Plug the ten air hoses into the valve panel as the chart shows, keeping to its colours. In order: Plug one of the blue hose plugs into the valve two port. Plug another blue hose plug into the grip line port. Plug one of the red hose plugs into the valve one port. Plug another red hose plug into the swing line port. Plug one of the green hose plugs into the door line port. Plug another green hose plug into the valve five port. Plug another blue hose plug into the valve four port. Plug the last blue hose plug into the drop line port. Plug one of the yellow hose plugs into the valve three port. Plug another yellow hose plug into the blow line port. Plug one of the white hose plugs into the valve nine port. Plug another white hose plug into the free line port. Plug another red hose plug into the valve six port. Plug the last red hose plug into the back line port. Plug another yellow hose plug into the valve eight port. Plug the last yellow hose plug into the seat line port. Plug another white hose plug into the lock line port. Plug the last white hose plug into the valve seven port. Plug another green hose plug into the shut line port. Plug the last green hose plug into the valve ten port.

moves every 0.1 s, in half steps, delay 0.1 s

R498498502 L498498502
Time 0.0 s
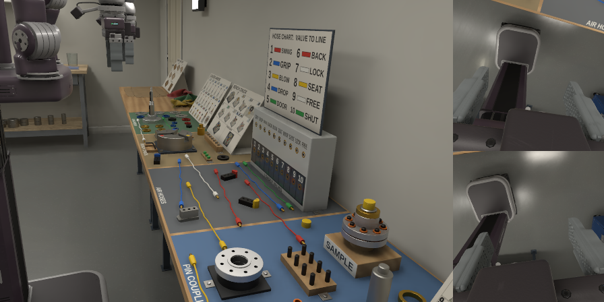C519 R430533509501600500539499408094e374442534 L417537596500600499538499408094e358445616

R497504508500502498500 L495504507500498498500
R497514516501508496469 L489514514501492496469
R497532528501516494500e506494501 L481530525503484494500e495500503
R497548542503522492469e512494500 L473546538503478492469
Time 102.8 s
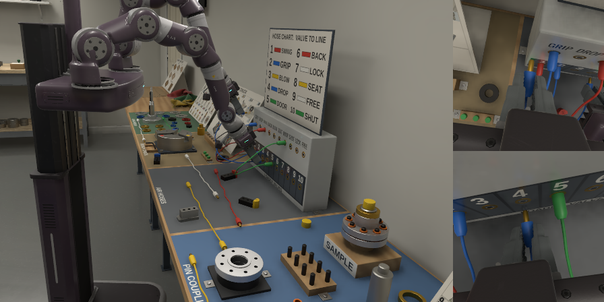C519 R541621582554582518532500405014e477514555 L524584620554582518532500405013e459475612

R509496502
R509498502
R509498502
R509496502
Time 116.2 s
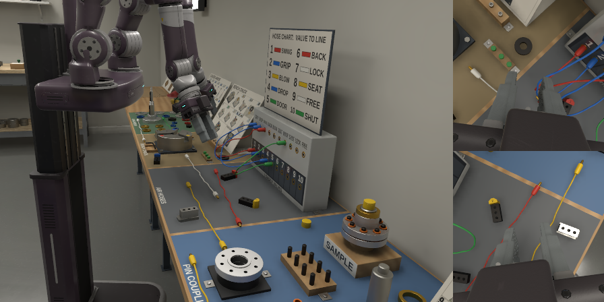C519 R498583516546583469443500418030e452468531 L494583611532583546582500443029e456469593

hold
hold
B499494503
B498485508
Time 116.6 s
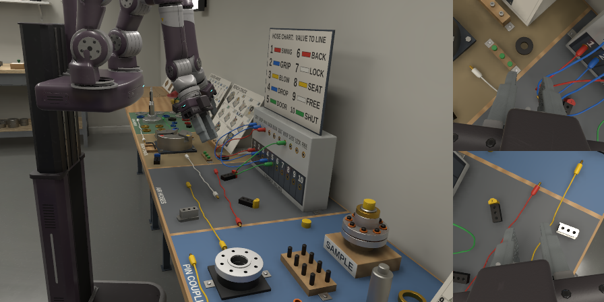C519 R498583516546583468443500418030e452468530 L494583611531583546582501443029e455469593

L497496496 B497474513
B496464518
B495454523
B495447527
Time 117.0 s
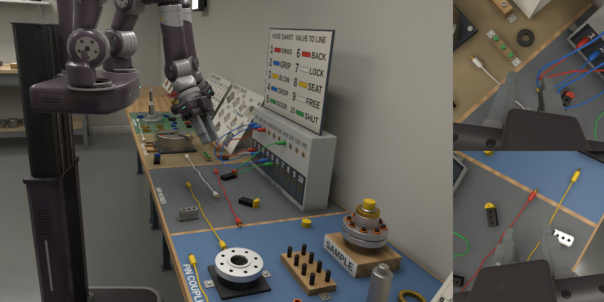C519 R499583507547583471447500415030e453468518 L490583602529583547585501447029e453469581

B495441530
B494436533
B494433535
B494433535
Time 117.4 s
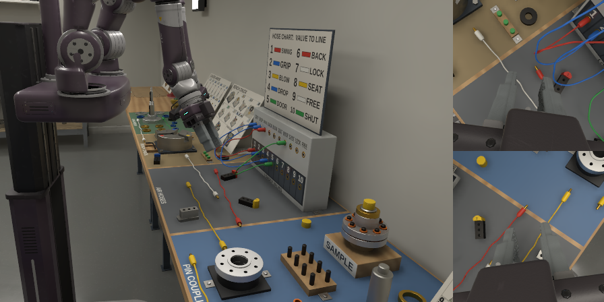C519 R503583491550583475456500410030e456468498 L485583584524583550590501456029e450469561

B494434533
B494437532
B495442530
B495449526
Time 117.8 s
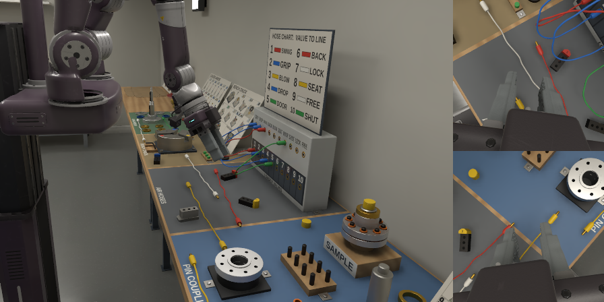C519 R509583474552583481465500407030e461468478 L482583565519583553593501464029e449469539

B496457522
B497467517
L496500506 B498477512
R497498506 B498488506
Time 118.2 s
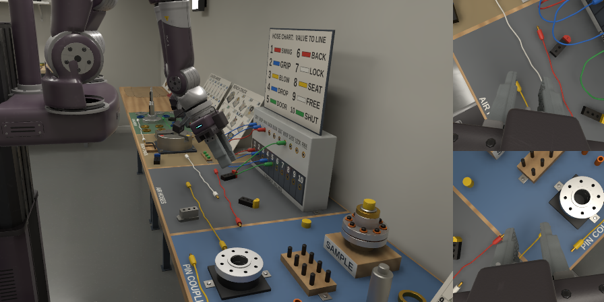C519 R513583465553583483469500405030e465468467 L481583555517583553595501469029e450469528

hold
hold
hold
hold
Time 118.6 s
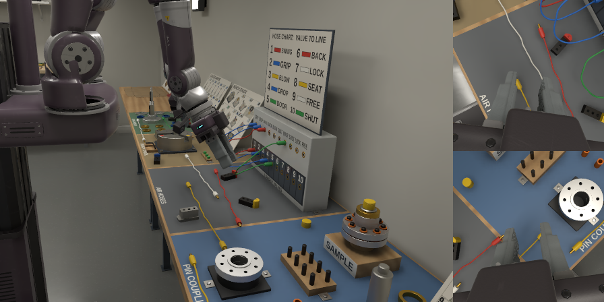C519 R513583466553583483470500405030e465468466 L481583555516583553595501470029e450469527

hold
hold
hold
hold
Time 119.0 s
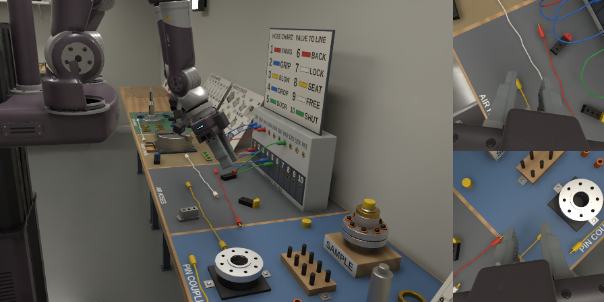C519 R513583465553583483470500405030e465468466 L481583554516583553595501469029e450469526

R498498500e512498503 L496500504e512496501
R501502486500506500500e516502500 L493504513500496500500e513500507
R507510471500512500500e519508494 L489510527500492500500e510506517
R513518447500522500500 L479518548500484500500
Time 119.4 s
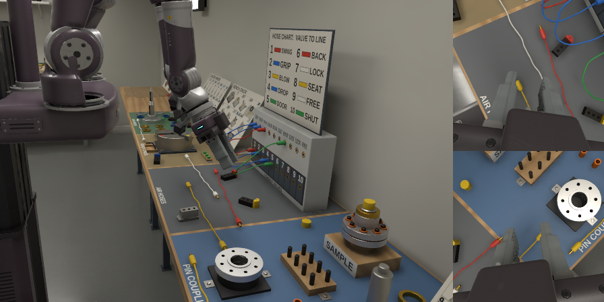C519 R514584462552583481466500406030e468469465 L480584558515583554596501472029e452469528

R521520430500530498500 L471520568500478498500
R520522422498536498500 L469522573502476498500
R517520429498538498500 L471522566502474500500
R506518462498540498500 L481520534502474500500
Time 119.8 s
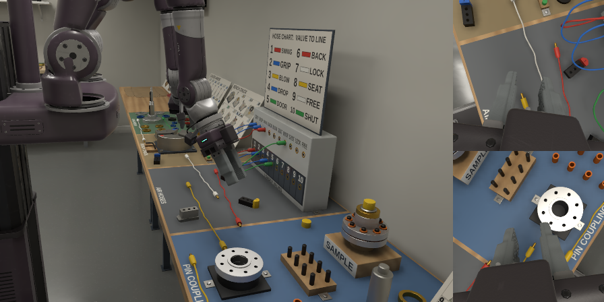C519 R518589447547583469444500417030e475474460 L475589572506583556599501489029e454474538

R494520499498540500500 L496518498502474498500
R485532531498540500500 L507532467502474498500
R477548546498540498500 L513550449502472500500
R475566548498538498500 L513568447500472500500
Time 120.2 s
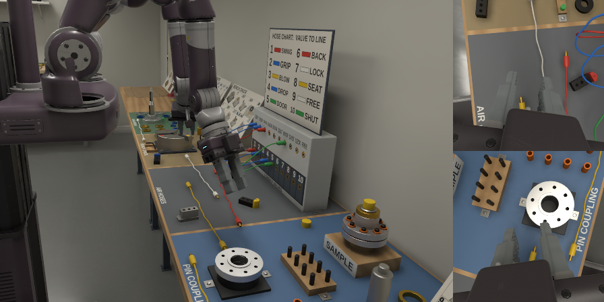C519 R516596451536582456422500437030e481481470 L475596567495582557600500509029e461482534

R478578544498538500500 L511580453500474498500
R480584540500536500500 L510586459500476498500
R480584536500534498500 L508588461500476500500
R484582525500526498500 L505584468500482500500
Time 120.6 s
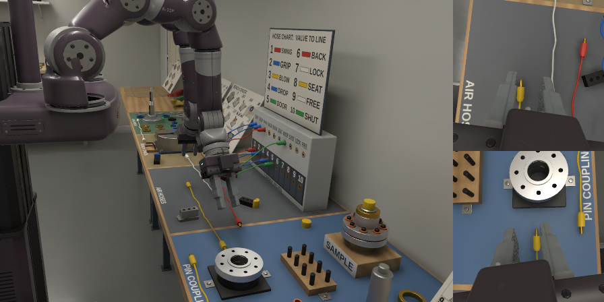C519 R512614460523581447408500460030e486499483 L478615558484582556596500528029e470500527

R488578517502516500500 L504578480498490498500
R493560507 L501560490498496498500
R496538502502502500500 L500540498
R498516500 L498518500
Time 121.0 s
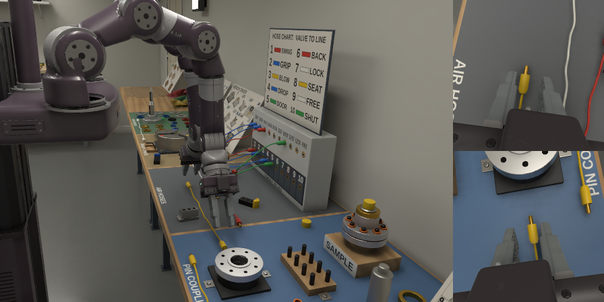C519 R510627462518582445405499468030e488512486 L479628555481582555594500533029e472513525

R498504500
L498500500
hold
R500500500 L498502502
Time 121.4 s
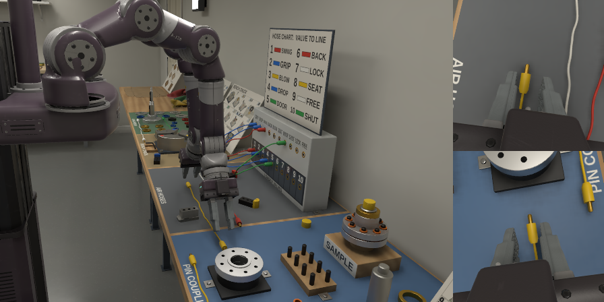C519 R510628462518582446405500468030e488513486 L478629555481582554595500532029e472514525

R498516498 L498514502
R499530494500500498500 L496530502
R497536494 L496536502
R498534498 L496534502
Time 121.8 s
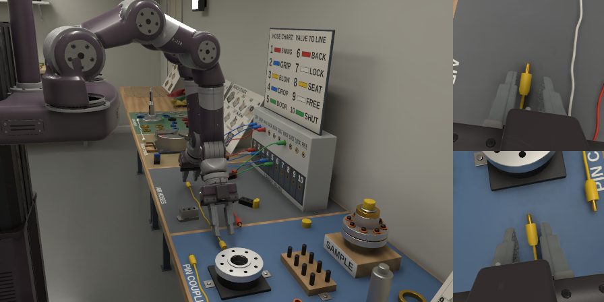C519 R511634461519582445405500468030e488518486 L478634556481582554595500533029e472519525

R498526500 L496526500
R498516500 L496518500498500498500
R498510500 L498510498
L498504500
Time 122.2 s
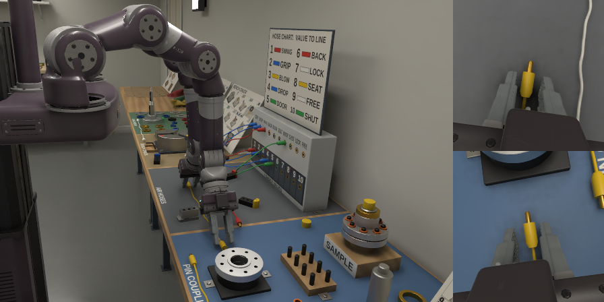C519 R511638461519582446405500468030e488523486 L478639556481582554594500533029e472524526

hold
hold
R498500500500500500471 L500500500500500500471
hold
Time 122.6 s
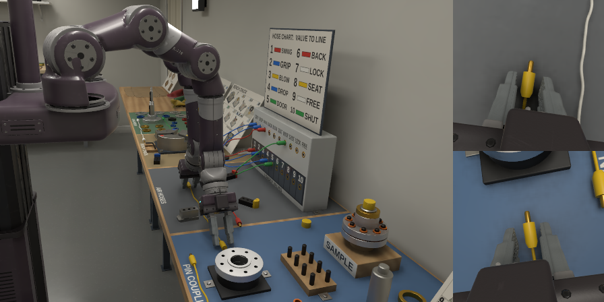C519 R511638461519582446405501468018e488523486 L478639556481582554594500533025e472524526

L498500500
hold
hold
hold
R496484500 L496486500
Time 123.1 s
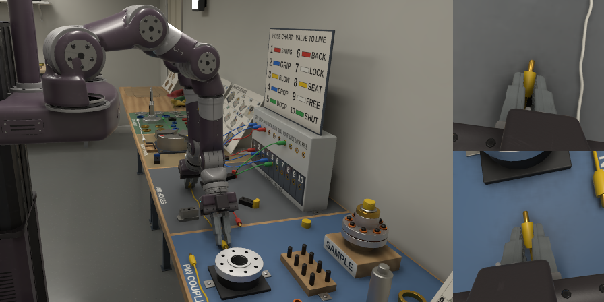C519 R511638461519582446405501468014e488523486 L478639555482582554594500533014e472524526

R496466502 L498468498
R496440504 L501440494
R495420506500500500500 L499418492
R495406506500498500500 L499406492500502502500
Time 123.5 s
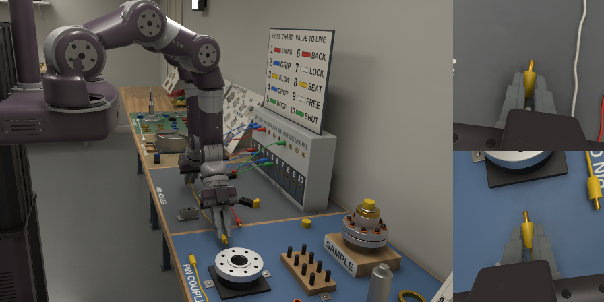C519 R510630462519582446405501467014e487512486 L478630555482582554595499532014e472512525

R493404505498494500500 L497404494500506504500
R494410503498486502500 L496410496499514506500
R496418502498478502500 L496416496499522506500
R496426500498472500500 L494424497501528508500
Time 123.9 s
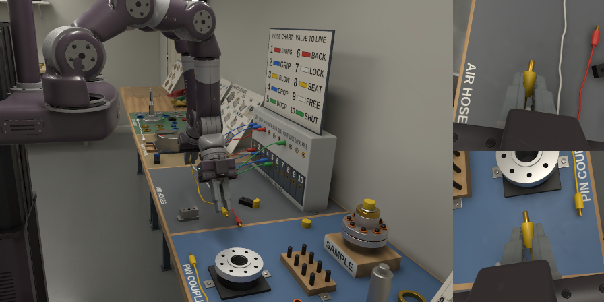C519 R509611463523582448408501460014e483493485 L478611553485583554597502525014e468494524

R494432499500468500500 L492430497501532510500
R490434499500466500500 L490434497501534512500
R488438499498466500500 L488436495501534512500
R478450498498466500500e456454478 L479448490501534510500e484470496
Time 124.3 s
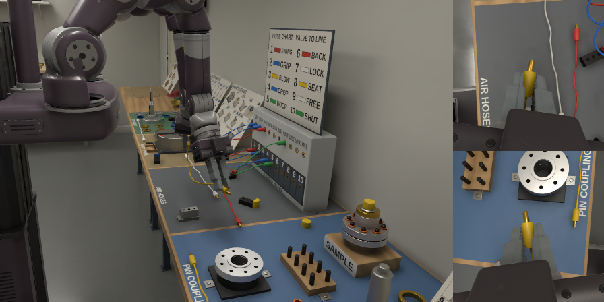C519 R508596463535582455421501439014e475479481 L477597552492582557600508501014e461481522

R466464497500466500500e475478486 L467462485501534510500e465462485
R452474495500466500500e452470479 L458472476501534510500e477482490
R442478494500466502500 L452478473501534510500
R446474493500468502500 L452474475503532508500
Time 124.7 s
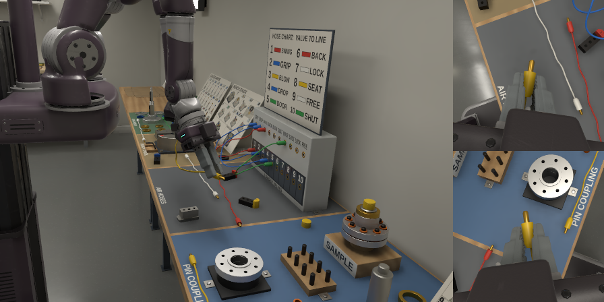C519 R501589463546582465438501421014e464473476 L470589549501581558596516476013e455473517

R454470494500472502500e477482486 L458470480503528508500e454472481
R468474497500478500500e466474481 L473472487501520506500e473486493
R482480500500486500500e468482477 L484480494501512506500
R494488499500494500500 L492488497502506504500
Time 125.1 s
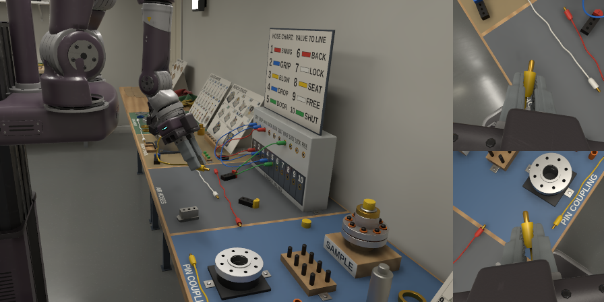C519 R492584462551582475455501411014e456467472 L463584545509580559589520459013e448468514

hold
hold
hold
hold
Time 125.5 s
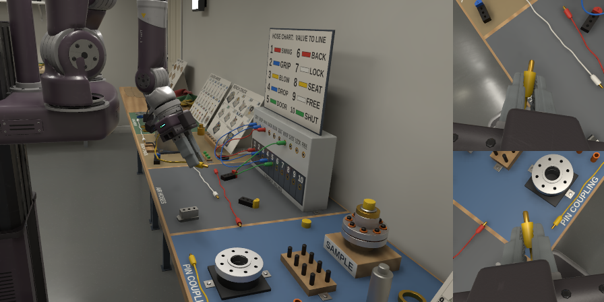C519 R492583462551582476456501410014e456467471 L463583544508580559588522458013e448468513

hold
hold
L498500502
hold
hold
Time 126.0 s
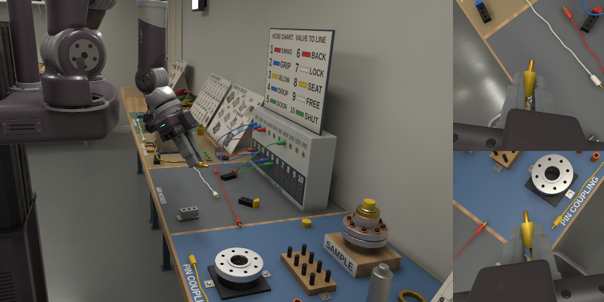C519 R492583462551582475456501410014e456467471 L463583545508580559588522458013e448468514

hold
B504500500
B516500500
R500500502 B531500500
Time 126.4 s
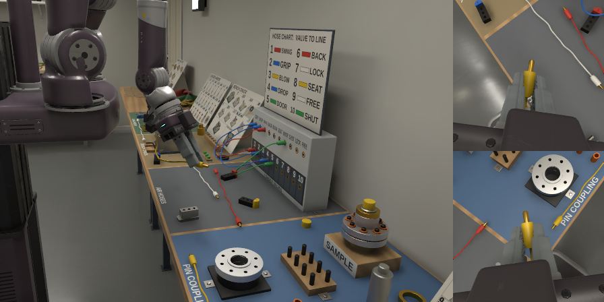C519 R493582462552582476456501410014e459467472 L464582545509580559588522458013e451468514

B542501500
B545501501
B541500501
L494498499 B529500500
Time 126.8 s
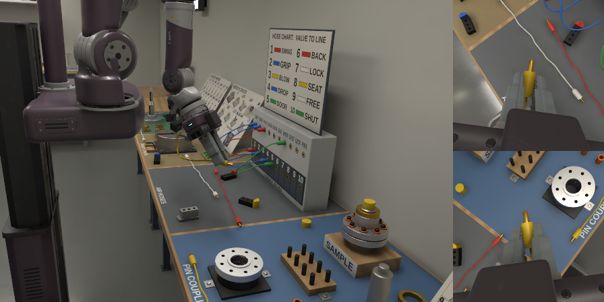C519 R513583469551582475456500410014e475467478 L483583552508580559588522458013e467468520

hold
hold
hold
hold
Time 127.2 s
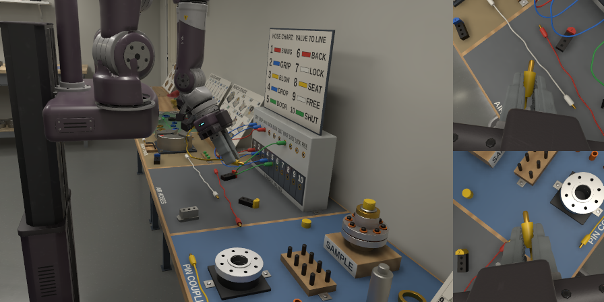C519 R512582469552582476456501410014e477466479 L483582552509580559588522458013e469467521

hold
hold
hold
hold
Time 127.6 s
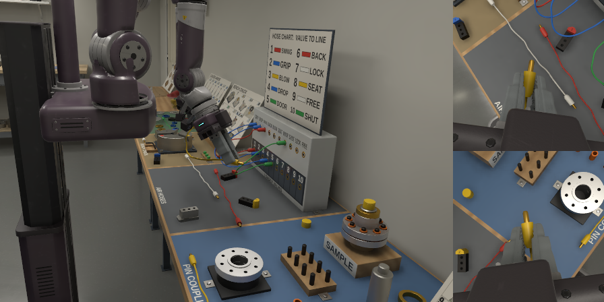C519 R515583470551582475456501410014e478467479 L485583552508580559588522458013e470468521

hold
R500490504500496500500 L500490504500504500500
R511484513500494500500 L513484511502510502500
R522476524500488500500 L526476519504518504500
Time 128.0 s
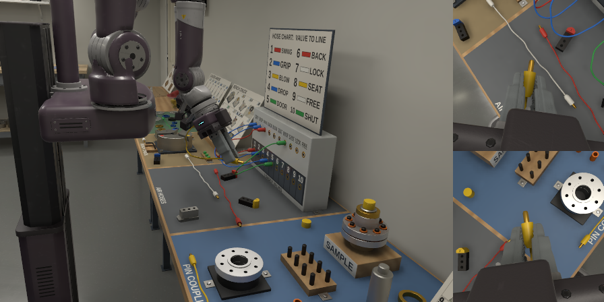C519 R515581471552582477458501409014e478465478 L486581553510580559586523455013e470466522

R531470535500484500500 L536468526503524506500
R539470548500480500500 L547468535503528506500
R549476557500478498500 L554474544505530507500
R560484568500476498500 L565484551508530505500
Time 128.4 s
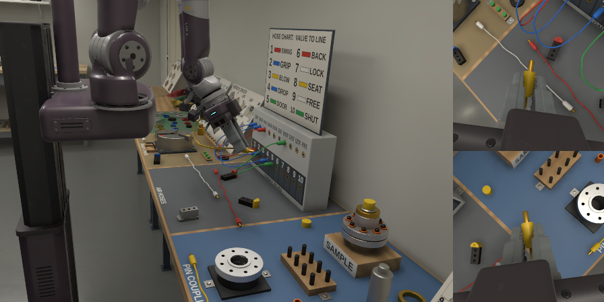C519 R523576480555582484471500404014e478461478 L495575560517579558575528440013e469462530

R565492575500474500500 L573492555508530505500
R565496575500472500500 L573496553506528505500
R561496570502472498500 L569496551506526503500
R556494564502472498500 L562496546506524501500
